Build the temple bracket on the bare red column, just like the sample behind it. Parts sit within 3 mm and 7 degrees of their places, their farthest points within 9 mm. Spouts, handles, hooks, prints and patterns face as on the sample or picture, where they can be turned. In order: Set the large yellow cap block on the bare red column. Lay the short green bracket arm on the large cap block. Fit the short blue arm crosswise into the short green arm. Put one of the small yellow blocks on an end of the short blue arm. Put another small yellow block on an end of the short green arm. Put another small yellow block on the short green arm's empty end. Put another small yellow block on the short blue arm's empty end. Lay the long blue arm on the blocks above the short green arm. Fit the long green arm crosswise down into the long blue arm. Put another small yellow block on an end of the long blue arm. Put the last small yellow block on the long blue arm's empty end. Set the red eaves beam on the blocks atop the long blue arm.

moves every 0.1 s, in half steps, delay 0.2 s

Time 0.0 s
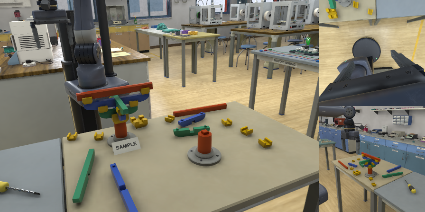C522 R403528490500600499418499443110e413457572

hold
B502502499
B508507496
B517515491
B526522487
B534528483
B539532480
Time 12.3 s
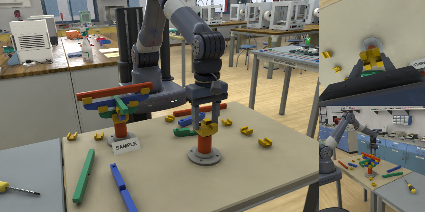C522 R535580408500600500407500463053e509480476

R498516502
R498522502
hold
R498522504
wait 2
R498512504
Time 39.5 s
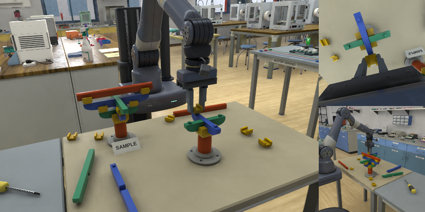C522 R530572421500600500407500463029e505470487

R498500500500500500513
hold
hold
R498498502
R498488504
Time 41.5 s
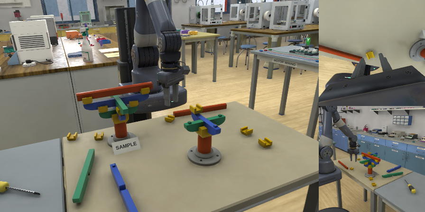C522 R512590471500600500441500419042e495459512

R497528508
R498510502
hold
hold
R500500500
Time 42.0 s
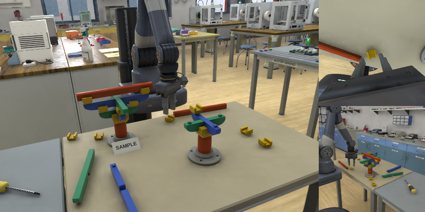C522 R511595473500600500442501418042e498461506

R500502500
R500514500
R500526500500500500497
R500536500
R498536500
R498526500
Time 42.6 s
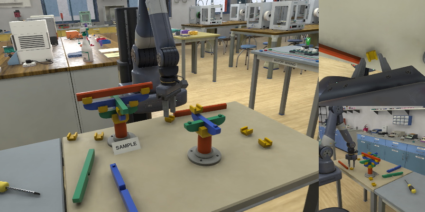C522 R512601473500600501442501418039e500463500

R498516500
hold
hold
R500498500498500500461
hold
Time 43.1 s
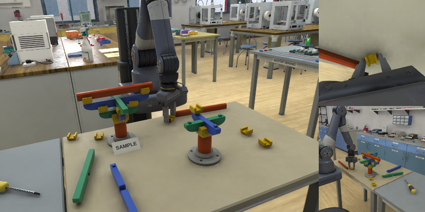C522 R512605473500600501442501418039e502466495

R500500502500500500500
hold
hold
hold
R500484496
R499462490500498500500
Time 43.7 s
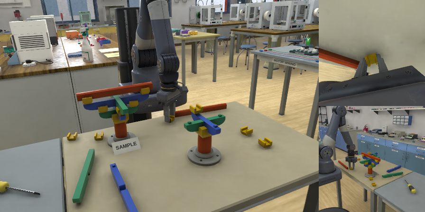C522 R512605473500600500442500418029e502466496

R503438480500490500500
R504424468500482500500
R507416457500472500500
R508420449500466500500
R510424439500464500500
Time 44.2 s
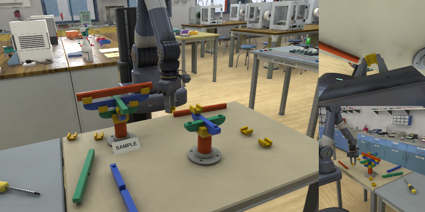C522 R513588467500600500454500411029e496460510

R509430431500462500500
R511434423500462500500
R512444419500464500500
R514454413500464500500
R516464409500462500500
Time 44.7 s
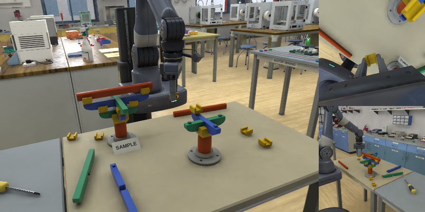C522 R516568445500600500490500400029e495460510

R515476405500462500500
R515484403500464500500
R515496401500464498500
R515506403498464498500
R514518409498472500500
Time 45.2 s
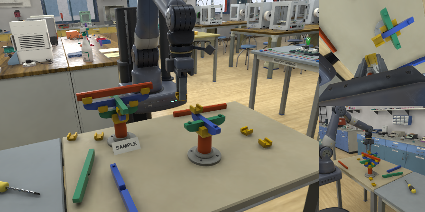C522 R520563422500600501522501402029e499467493

R512526421498480500500
R508530445
R502526474
R499512492
hold
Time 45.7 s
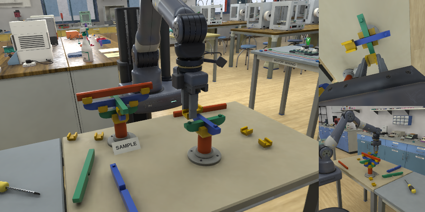C522 R523570404500600500537500407029e503477477

R500500502500500500500
hold
hold
R498498502
hold
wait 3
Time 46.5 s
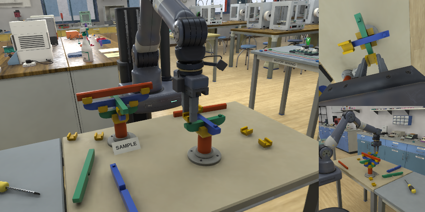C522 R523570403500600500537500407029e503477477

R498500502
R500502502500498500500
R500506502
R500508502
R498506502
hold
R498500502
hold
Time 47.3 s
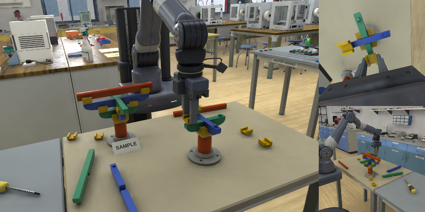C522 R523572403500600500538500407029e503478476

hold
hold
R500498502500500500513
hold
hold
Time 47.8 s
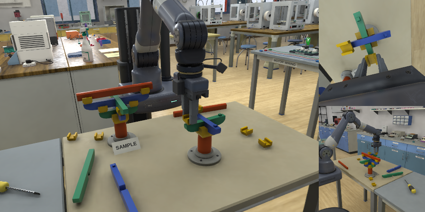C522 R523572404500600500538500407032e503478476

hold
R494490500
R490474501
R479454512502504494504
R464440533505508486500
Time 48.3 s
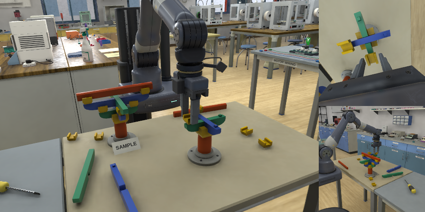C522 R522569404500600500538500407042e502477477

R450436554507512479500
R443442568508514475500
R439450577508516471500
R436456581508516469500
R433462579508516471500
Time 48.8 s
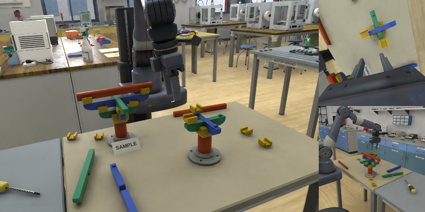C522 R509555418520598505527499404046e491466492

R429468575508516471500
R423474574508516471500
R421482570506516472500
R416490564504512476500
R408496561503508486500
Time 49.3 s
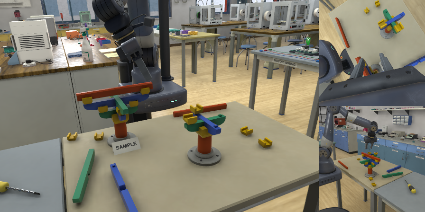C522 R488547440549587505511500401046e481460508

R403506551502502494500
R399518543
R396530531
R395540520
R398552507
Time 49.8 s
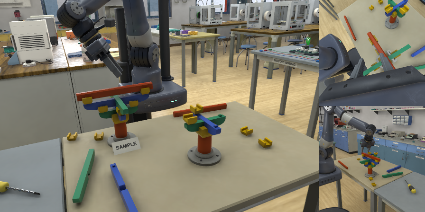C522 R464549451553584504508499400046e473460510

R403562495
R415572482
R426582473
R444590468500500502500
R464598467
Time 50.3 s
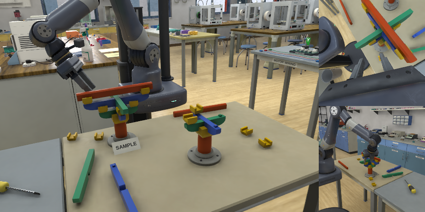C522 R440566449553584505509500400046e455470497

R490596473
R517594483
R530574494
R526548498
R516526501
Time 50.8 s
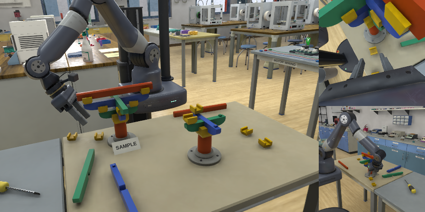C522 R439591443553584505509500400046e446482485

hold
hold
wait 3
R502500500
R504500500
hold
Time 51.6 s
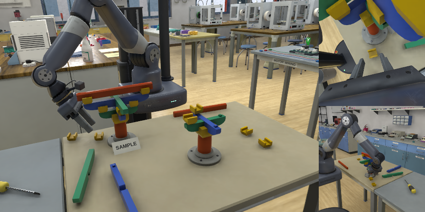C522 R441594442553585505509500400046e446483483

hold
hold
R508512499
R518528499500500500494
R524538500
R524536500
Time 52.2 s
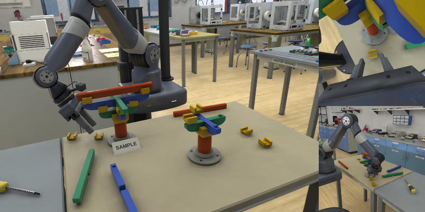C522 R443598442553585505509500400041e446484482

R518526503
R512516503
hold
hold
hold
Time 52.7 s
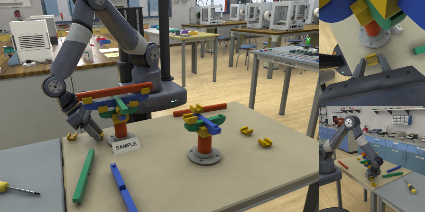C522 R447604442553585505509500400040e446487479

R500498500500502500460
hold
R500500502500500500500
hold
hold
hold
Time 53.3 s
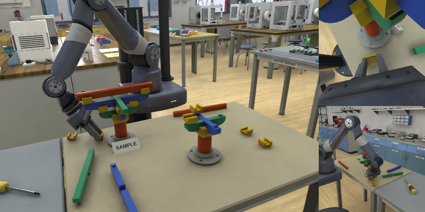C522 R447604442553585504508500400030e446487479

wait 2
R494486500
R484466499
R474442502
R470422506
R477406514
R489398521
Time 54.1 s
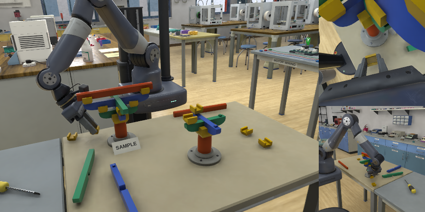C522 R441590443553585504508500400030e447481484

R506398528500502500500
R520402529500504500500
R540406523500514500500
R555412518502522498500
R571424511502528498500
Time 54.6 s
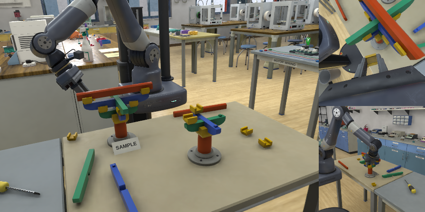C522 R445565449552585501503500400030e459467500

R582432500500532500500
R590446492500534500500
R595458485500534498500
R599468479500534498500
R600478473500534500500
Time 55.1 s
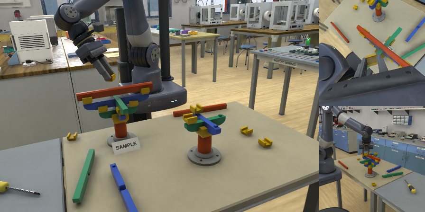C522 R467549449551585486474500404030e477458518

R598488467500532500500
R598494463500532500500
R597502459498534500500
R595508457498534500500
R595514455500534500500
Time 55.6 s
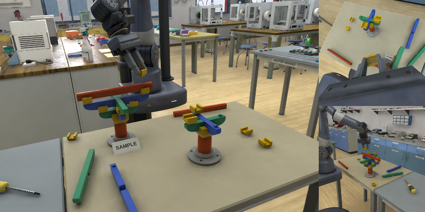C522 R494546440544585471445500416030e486457528

R591518453500532500500
R591524451498532500500
R591530449498534500500
R589534452498534500500
R585536452498532500500
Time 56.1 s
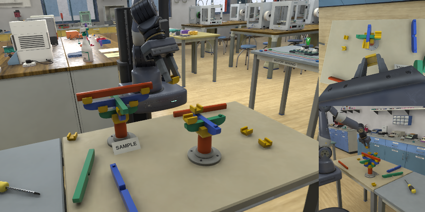C522 R521552427531585458420500440030e489457522

R585540450500530500500
R583544452500528500500
R575546461498520500500
R566546469498512498500
R545540481
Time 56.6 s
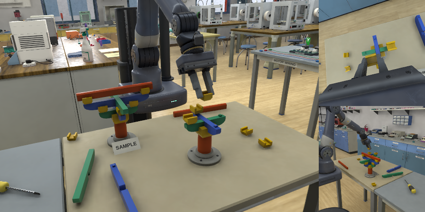C522 R541562416521585452408500460030e501462505

R522530492500502500500
R508516499
hold
hold
hold
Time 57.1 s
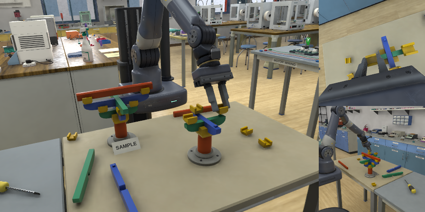C522 R548569413520585451407500463030e506465498

hold
hold
R496498500
hold
hold
hold
R498500500
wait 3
R498502498
R498506496
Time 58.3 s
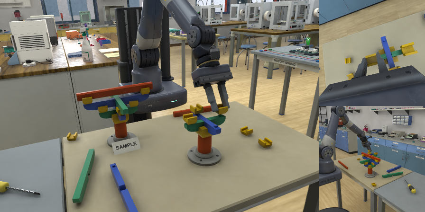C522 R548569413520585451407500463030e506465498

R498508496
R500508498
R500506500
hold
hold
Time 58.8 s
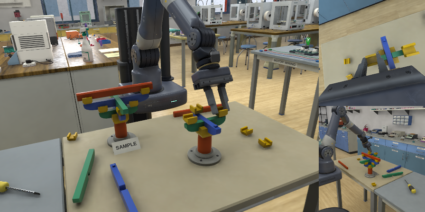C522 R548571412519585451407500463030e507466497

R498500502500500500513
hold
R498500500
hold
R498496502
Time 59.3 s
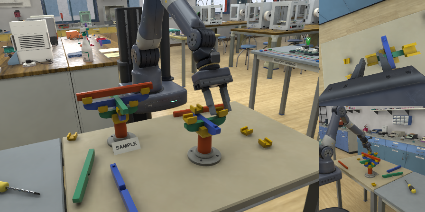C522 R548571412519585451407500463043e507466496

R495482510
R493468519
R500456526504502502500
R510456529510502503505
R536470526516504505500
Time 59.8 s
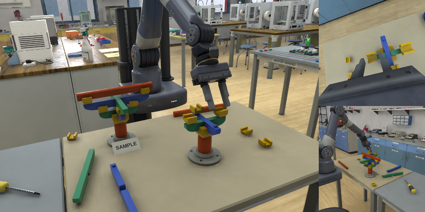C522 R547566416519586452407500463043e504464502

R561492516521504507500
R581518506525504510500
R590538502527506510500
R594552501529506510500
R586560500529506510500
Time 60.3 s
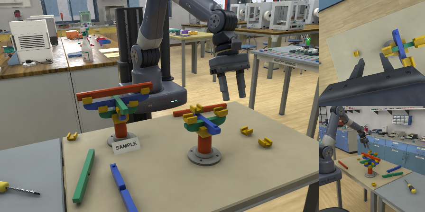C522 R567567419509596472405500468048e515469496

R576570501529506508500
R566580501529506508500
R550584502525504506500
R532580502518504505500
R516562501510502501500
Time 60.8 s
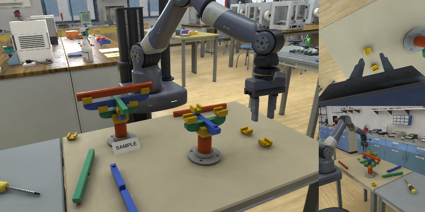C522 R586588419500600497404499473048e534491479

R504542502
R498518502
hold
hold
hold
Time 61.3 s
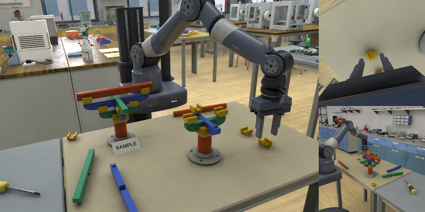C522 R587596419500600500404500473048e538498475

hold
R498510500
R498524500500500500493
R498532502
R498530502
R498524502
R498514502
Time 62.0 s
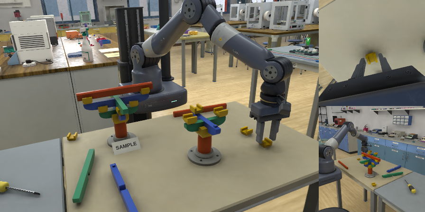C522 R587602419500600500404500473041e539501474

hold
hold
R498498500500500500460
hold
hold
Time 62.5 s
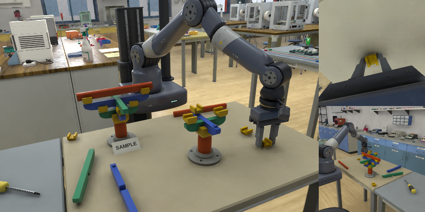C522 R587604419500600500404500473033e540502474

hold
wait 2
R496482494
R493464484
R484446467
R475436454500498500500
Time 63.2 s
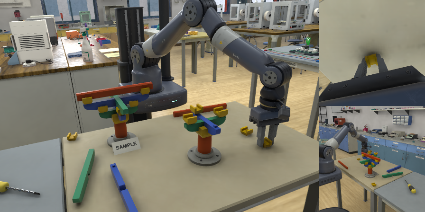C522 R587601418500600500404500473029e539501473

R462428441500496500500
R450430439500494500500
R438430440500494500500
R430434447500494500500
R423440455500494500500
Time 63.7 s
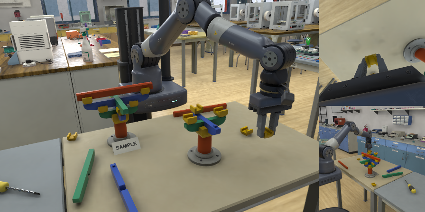C522 R576583403500600500405500469029e531499469

R417446464500496500500
R408448474500496500500
R403458487500494500500
R408472499
R418488508500498500500
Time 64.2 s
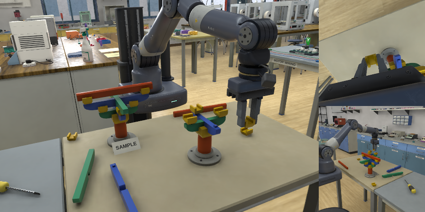C522 R553569394500600500406500465029e518491468

R443504512
R467512510
R486510507
hold
hold
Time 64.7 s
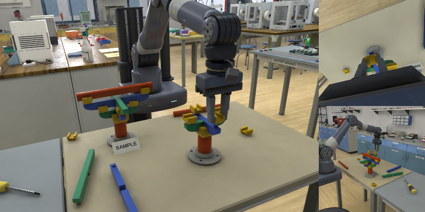C522 R540570396500600500407500464029e511485471

hold
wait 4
R500502502
R502508502
R500510504500498500500
R500508502
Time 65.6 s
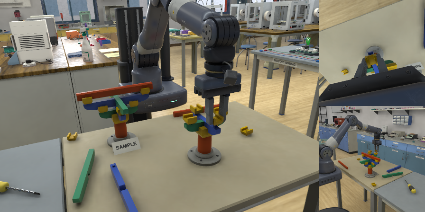C522 R540571396500600500407500464029e511486470

R498504502500500500500
R498502502
hold
hold
R498500502500500500513
hold
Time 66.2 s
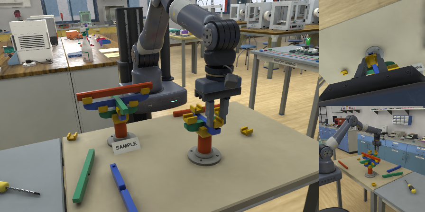C522 R540572396500600500407500463029e512486470

hold
hold
R498488502
R498474500
R492460499
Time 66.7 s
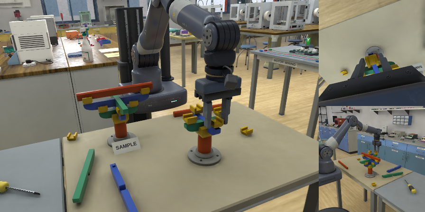C522 R540572396500600500407500463042e512486470

R479454493
R459460485
R434476477
R416492470
R408506468500498500500
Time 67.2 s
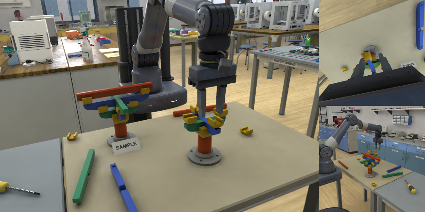C522 R529562392500600500407500463042e507484471

R405518467500498500492
R405526467
R408532468
R412536470
R416542470500498500500
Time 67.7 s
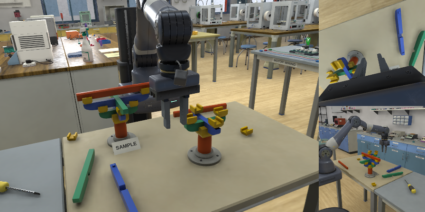C522 R507568384500600500407500462034e496488464

R416552470
R420556472
R426560475
R436564480
R445566482498498500500
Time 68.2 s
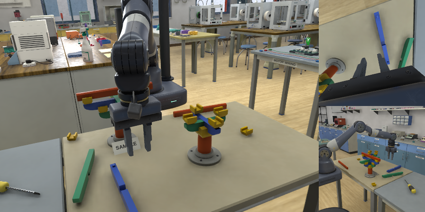C522 R485582375500600501408501462034e486499455

R463554487
R480540495
R492522499
R496508502
hold
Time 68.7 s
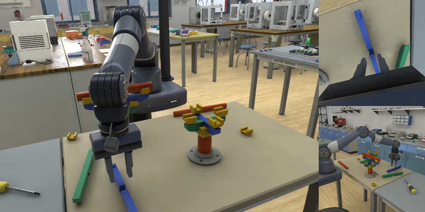C522 R476595372500600500408500461034e482508451

hold
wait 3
R502498502
hold
R502498502
hold
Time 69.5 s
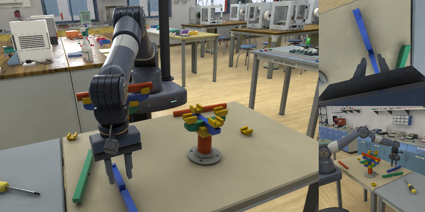C522 R476595372500600500408500461034e482508451

hold
R500510500
R500522498500500500492
R500530500
R500528502
R500522502
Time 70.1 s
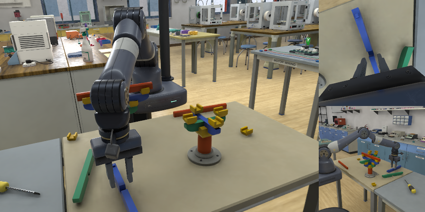C522 R476601372500600500408500461026e482510450

R500512502
R500504502
hold
R500498502500500500474
hold
